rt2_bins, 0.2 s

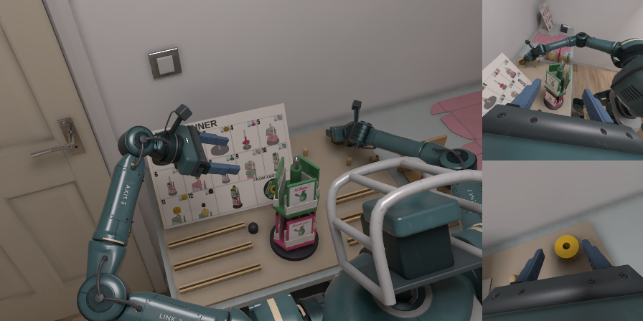R 759 -255 77, 77 -9 -64, -12 -99 -2, 74. L 439 193 431, 1 -88 -48, -100 0 -2, 80. Base. Camera -299 335 1202, 67 -15 -73, -29 -96 -6

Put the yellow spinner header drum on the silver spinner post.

0 130 126 126 129 128 123 84 128 128 128 128 128 128 69 128 128 128
